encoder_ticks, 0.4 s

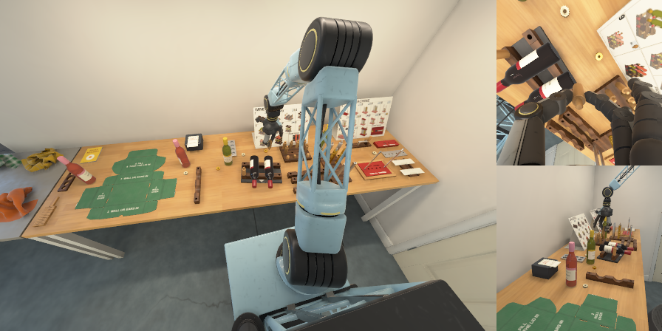R joints 17 37 10 102 -13 40 48, 730 -127 199, 3 -5 -100, 68 -73 6, 17, tips 0 -22 175, 30 95 176, 0 18 177, -30 95 176. Torso joints 576. Base. Camera 14 186 922, 61 -14 -78, -23 -97 0
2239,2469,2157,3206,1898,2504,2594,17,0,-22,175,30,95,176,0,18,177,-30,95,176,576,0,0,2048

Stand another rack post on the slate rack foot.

2152,2455,2168,3239,1892,2493,2680,3,0,-1,166,30,95,176,0,-14,162,-30,94,176,576,0,0,2048
